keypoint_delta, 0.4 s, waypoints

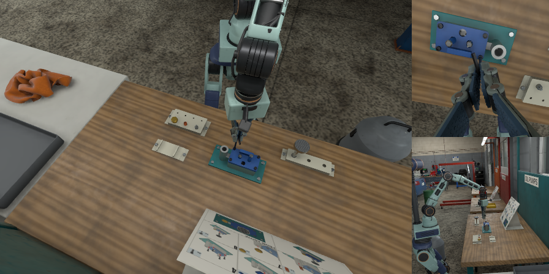R 102 532 329, 1 100 0, -99 1 -10, 4. Base. Camera 681, 1 85 52, 100 -1 0

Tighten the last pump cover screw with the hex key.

R500496499491500509506500493
